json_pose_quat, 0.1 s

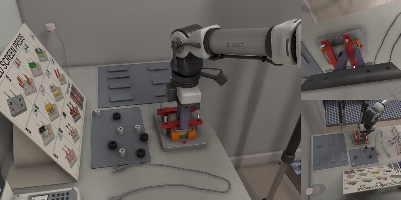R 590 131 805, 0 0 -100, -25 97 0, 25. Base. Camera 619 706 1268, 8 -82 -57, -100 -10 0
{"arm": {"position": [0.590, 0.131, 0.805], "rotation": [0.000, 0.126, -0.992, -0.002], "gripper": 0.025}, "base": [0.000, 0.000, 0.000]}

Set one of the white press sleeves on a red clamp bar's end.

{"arm": {"position": [0.590, 0.131, 0.809], "gripper": 0.032}}
